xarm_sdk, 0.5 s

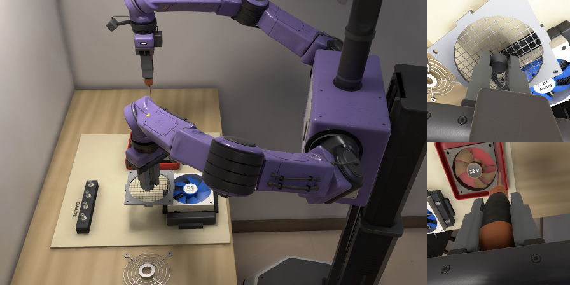R 586 -96 265, -1 1 -100, 24 -97 -1, 30. L 502 194 114, 1 0 -100, -52 -86 -1, 21. Camera 196 991 948, 14 -76 -64, -98 -19 2
right.set_servo_cartesian([585.8, -95.6, 264.7, -179.4, 0.4, 13.9])
right.set_gripper_position(269)
left.set_servo_cartesian([501.9, 193.5, 114.0, -179.7, -0.1, -31.0])
left.set_gripper_position(187)

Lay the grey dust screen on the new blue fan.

right.set_servo_cartesian([586.0, -95.2, 264.8, -179.5, 0.4, 13.9])
right.set_gripper_position(183)
left.set_servo_cartesian([407.7, 144.5, 101.6, -180.0, 0.1, -31.0])
left.set_gripper_position(127)
